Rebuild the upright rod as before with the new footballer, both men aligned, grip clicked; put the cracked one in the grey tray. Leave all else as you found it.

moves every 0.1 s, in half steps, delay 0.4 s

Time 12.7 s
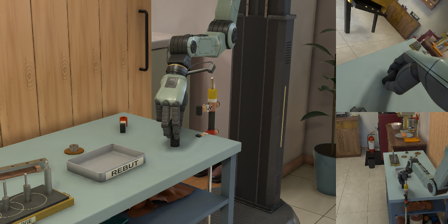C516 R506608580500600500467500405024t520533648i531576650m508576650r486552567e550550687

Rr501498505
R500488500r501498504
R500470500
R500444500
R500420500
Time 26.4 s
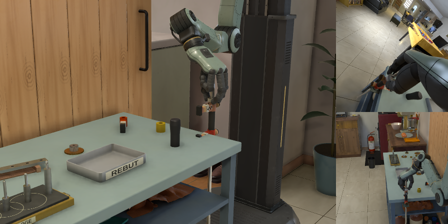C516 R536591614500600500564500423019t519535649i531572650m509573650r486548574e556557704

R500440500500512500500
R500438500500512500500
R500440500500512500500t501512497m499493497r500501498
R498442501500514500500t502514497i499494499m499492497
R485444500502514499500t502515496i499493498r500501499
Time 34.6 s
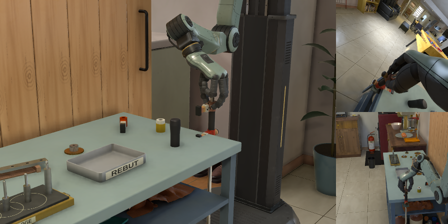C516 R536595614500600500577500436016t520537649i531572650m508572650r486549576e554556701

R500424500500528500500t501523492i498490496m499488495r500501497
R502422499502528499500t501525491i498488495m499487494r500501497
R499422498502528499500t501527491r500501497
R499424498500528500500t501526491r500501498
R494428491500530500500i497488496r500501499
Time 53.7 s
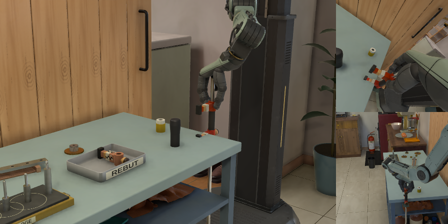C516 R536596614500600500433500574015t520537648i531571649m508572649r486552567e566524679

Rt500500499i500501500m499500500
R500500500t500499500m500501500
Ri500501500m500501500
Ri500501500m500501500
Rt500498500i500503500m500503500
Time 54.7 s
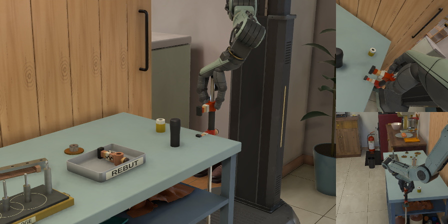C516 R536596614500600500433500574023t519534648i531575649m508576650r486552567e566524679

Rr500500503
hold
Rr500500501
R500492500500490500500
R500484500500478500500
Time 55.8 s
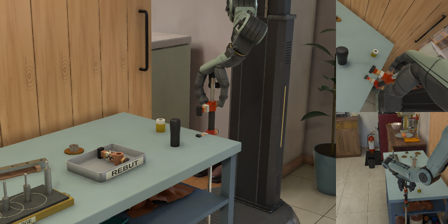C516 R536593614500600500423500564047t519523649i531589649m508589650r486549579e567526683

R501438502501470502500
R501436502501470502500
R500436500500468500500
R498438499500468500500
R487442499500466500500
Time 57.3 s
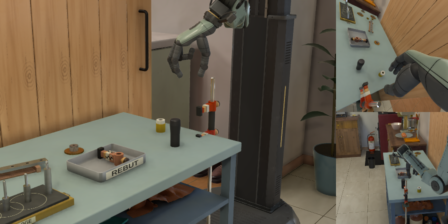C516 R516572614501600501400501496047t519523649i531589649m508589650r486549579e564532701

R473582499499504502500
R487564499
R496544501498502501500
R499524502
hold
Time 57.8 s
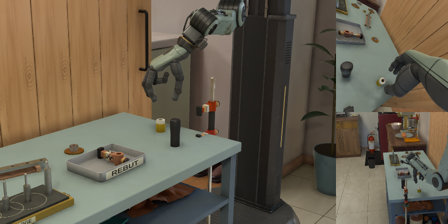C516 R497592614501600501400501496047t519523649i531589649m508589650r486549579e559531699

R500500500
hold
R500502500t500502500m500498500
R500512500t500505500i500496500m500495500
R500524500
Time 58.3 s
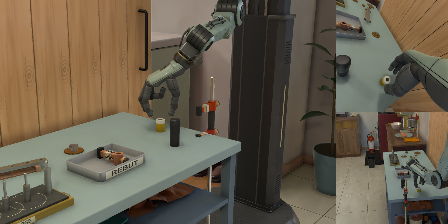C516 R495603614500600500400500498047t519523649i531589649m508589650r486549579e558531697

R500530500t500504500m500495500
R499528498t500504500i500497500m500495500
R500516500i500497501m500495500
R500504500t500504500i500497501m500495500
Rt500504500i500496500m500495500
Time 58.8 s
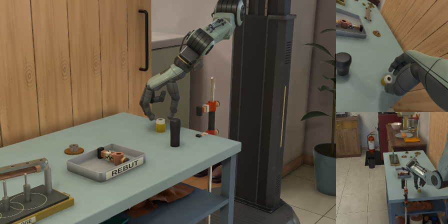C516 R495606614500600500400500498039t519527649i531586649m508585650r486549579e557530697

Rt500504500i500494500m500495500
Rt500504500i500494500m500495500
Rt500504500i500495500m500495500
Rt500499500i500494500m501500500
Ri500494500
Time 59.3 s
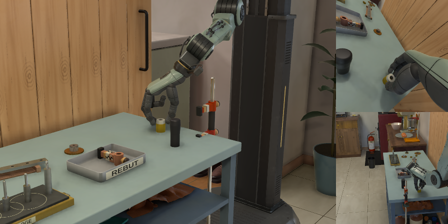C516 R495609614500600500400500498027t520533649i531581650m508577650r486549579e557530696

Ri500494500
Rt500506499i500499499m500497499
Rt501511498i499499499m499495499r500500498
Rr500500496
Rt501510498i499497499m499495498
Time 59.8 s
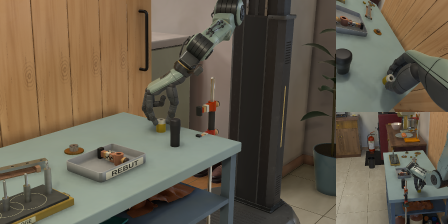C516 R495609614500600500400500498022t520532649i531572650m509575650r486549579e557530696

Rt500510497i500496498m500494497r500500497
Rt500511497r500500497
R500498500r500500497
R500490500t500511497i499496499m500493498r500501497
R500478500r500501497
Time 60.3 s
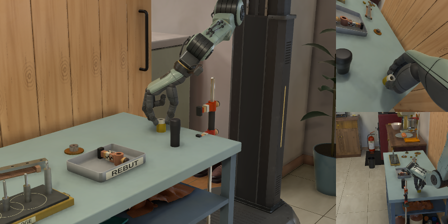C516 R495609614500600500400500498019t520535649i530572650m508574650r486549576e557530696

R500458500t500512497r500501497
R500440500i499495499m499492497r500501497
R506420500t500513497r500501497
R517408502t500514496i499494498m499491496r500501498
R537406501r500501499
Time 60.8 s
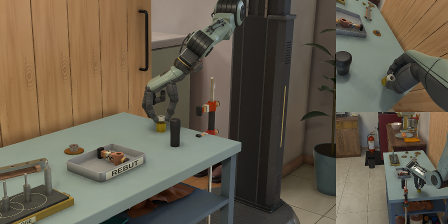C516 R495606614500600500400500498018t520536648i531572649m508575650r486550571e557530696

R558414499
R577428501t500515496
R589440501
R597446499
R599452499
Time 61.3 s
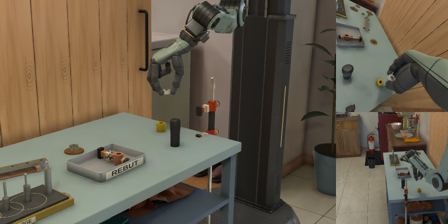C516 R501582614500600499400500498018t520536648i531571649m508574650r486551567e560532700

R597464499
R589478501
R558504501
R525524500
R506522498
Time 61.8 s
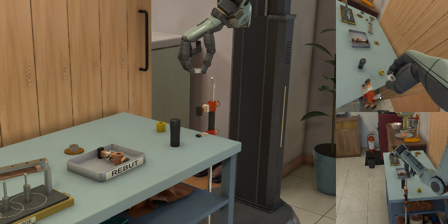C516 R526567614499600499400499498018t520536648i531571649m508574650r486552567e566533702

R500508500
hold
hold
R501508498
R499518498
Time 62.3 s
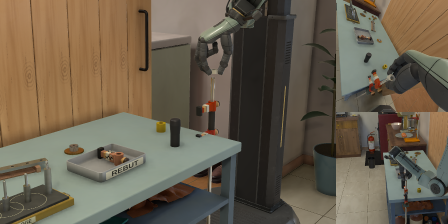C516 R536568614500600500400500498018t520536648i531571649m508574650r486552567e569533702

R499520498
R500520500500502500500
R500524500500512500500
R500532500500524500500
R500536500500532500500
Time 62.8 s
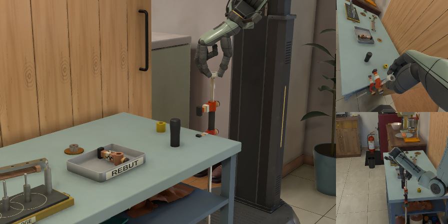C516 R536571614500600500400500498018t520536648i531571649m508574650r486552567e569533703

R501540502500534500500
R501540502500536500500
R501538502500536500500
R500536500500532500500
R500534500500528500500
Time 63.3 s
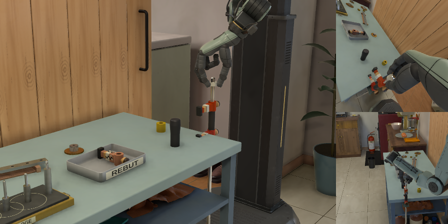C516 R536579614500600500401500517018t520536648i531571649m508574650r486552567e569532699

R500526500500518500500
R500516500t499514496m500491496
R501508502
hold
hold
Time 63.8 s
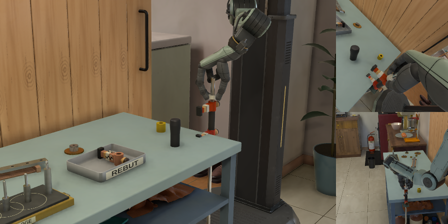C516 R536589614500600500411500546018t520536648i531571649m508574650r486552567e569529690

hold
Rt499511497i499496499m500493497
Rt500504499i500499500m500497499
Rt500499500i500501500m500501500
hold
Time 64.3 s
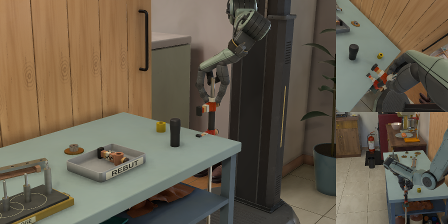C516 R536591614500600500412500547018t519536648i531571649m508574650r486552567e569529689

Rt500499500i500501500m500501500
Rt500499500i500501500
R500500500t500497500i500503500m500503500
Rt500493500i500509500m500508500r500499503
Rt500491500i500512500m500510500r500499506
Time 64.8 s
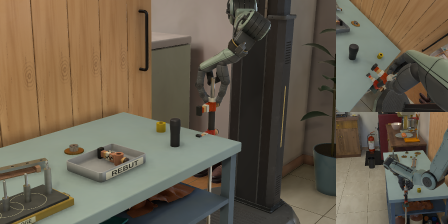C516 R536591614500600500411500547021t520534649i531573650m508576650r486552567e569529689

Rt500490500i500513500m500511500r500499506
Rt500494500r500499507
Rr500499506
Rr500498505
hold
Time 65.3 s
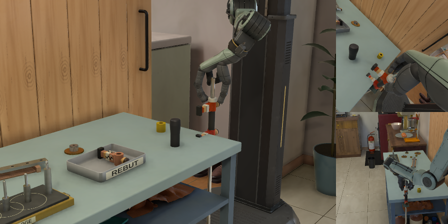C516 R536591614500600500411500547039t520526649i531584650m508585650r486550572e569529689

R500498500
R500490500500496500500
R500478500500490500500
R500462500500482500500
R500448500500476500500
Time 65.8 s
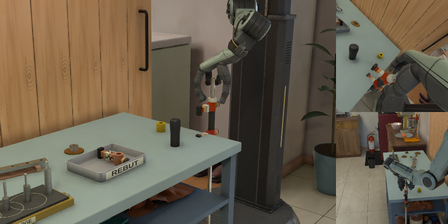C516 R536591614500600500411500547049t520522649i531590650m508590650r486548579e569529689

R500440500500472500500
R500436500500470500500
R500434500500470500500
R498436501500470500500
R488440501500468500500
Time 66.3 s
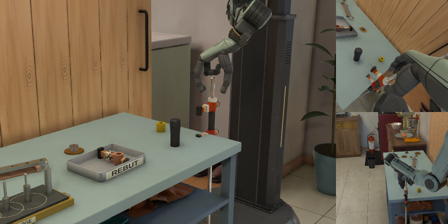C516 R536581614500600500405500532049t520522649i531590650m508590650r486548579e569530693

R473450501502466499500
R446486500502468499500
R419522499500472500500
R405544500498478501500
R403552501498480501500
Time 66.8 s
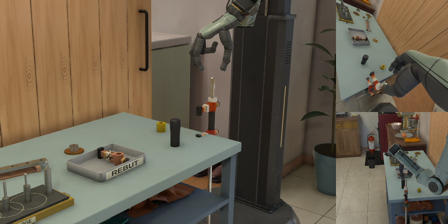C516 R534564614500600500400500503049t520522649i531590650m508590650r486548579e569532699

R407558500499480502500
R413566500499482502500
R426576501498486501500
R442584501498490501500
R463590501499494502500
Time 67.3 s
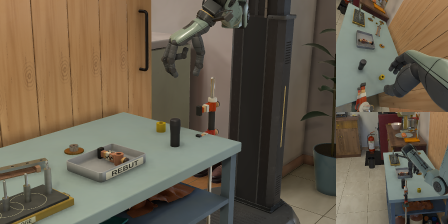C516 R512571614501600501402501478049t520522649i531590650m508590650r486548579e564533704

R480592501
R494578500
R500558500498500501500
R501538502
R501524502
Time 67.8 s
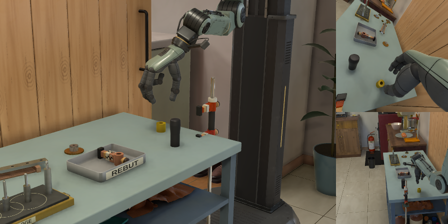C516 R496593614501600501405501467049t520522649i531590650m508591650r486548579e560533705

R500512500
hold
hold
hold
R501516502t500504500i500497500m500496500
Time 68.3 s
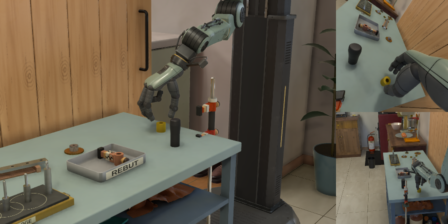C516 R495605614500600501406501467049t520522649i531590650m508591650r486548579e559533704

R502532501t500505500i500495500m500494500
R502538499t500505500
R500536500t500504500i500496500m500494500
R500522500t500504500i500496500m500494500
Rt500504500i500496500m500494500
R500498500t500504500i500496500m500494500
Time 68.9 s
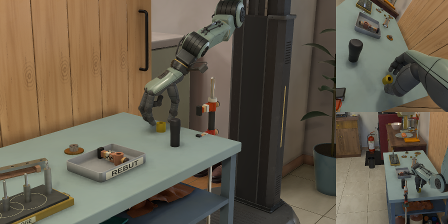C516 R495610614500600500406501467042t520525649i531586650m508586650r486548579e559532703

Rt500504500i500496500m500494500
Rt500504500i500496500m500494500
Rt499504500i500496500m500494499
Rt499500500i500495500m500499499
Ri500495500
